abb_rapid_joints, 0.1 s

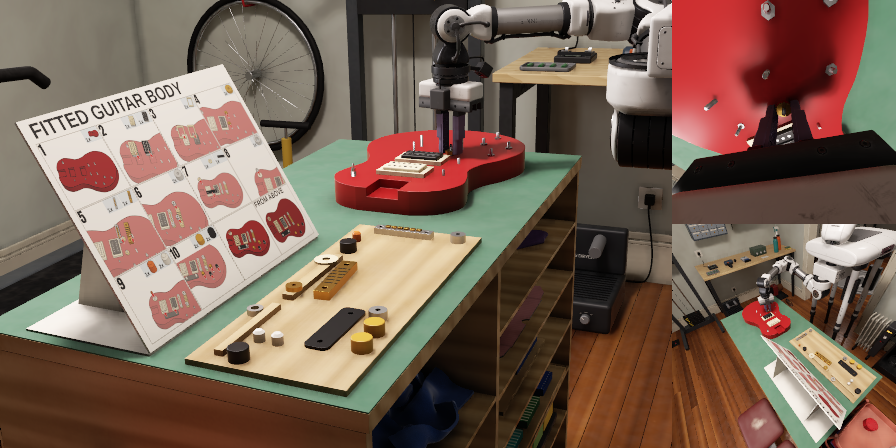R joints 87 108 -80 117 -69 90 135, 616 -177 939, 0 1 -100, -97 23 0, 19. Torso joints 551. Base. Camera 70 1304 1335, 45 -83 -32, -89 -46 -5
MoveAbsJ [87.3,108.4,-80.4,117.2,-69.0,89.6,134.9], vmax, fine, tool0;
g_MoveTo 19.3;
Set_torso [551.4];
Set_base [0.0,0.0,0.0];

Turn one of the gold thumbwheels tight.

MoveAbsJ [87.8,110.9,-81.9,117.0,-67.6,87.2,155.2], vmax, fine, tool0;
g_MoveTo 9.5;
Set_base [-0.2,-0.2,0.0];
